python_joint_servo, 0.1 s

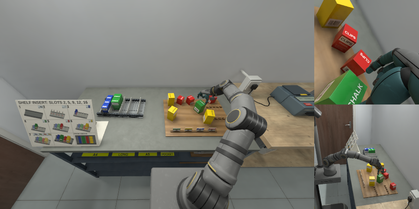R joints 42 50 27 63 14 50 -64, 608 -175 122, 0 0 -100, 88 48 1, 44, tips 12 1 104, 13 78 105, 5 36 62. Torso joints 558. Base. Head 0 46. Camera 21 158 682, 70 0 -72, 0 -100 0
arm.servo_j([0.737, 0.868, 0.470, 1.096, 0.236, 0.865, -1.108])
arm.gripper.move(0.044)
arm.move_thumb(0.012, 0.001, 0.104)
arm.move_index(0.013, 0.078, 0.105)
arm.move_middle(0.005, 0.036, 0.062)
torso.move(0.558)
base.move(0.000, 0.000, 0.000)
head.move(0.000, 0.801)

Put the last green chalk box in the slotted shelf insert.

arm.servo_j([0.744, 0.883, 0.473, 1.119, 0.238, 0.834, -1.126])
arm.move_thumb(0.012, 0.000, 0.104)
arm.move_index(0.013, 0.079, 0.105)
arm.move_middle(0.005, 0.037, 0.062)
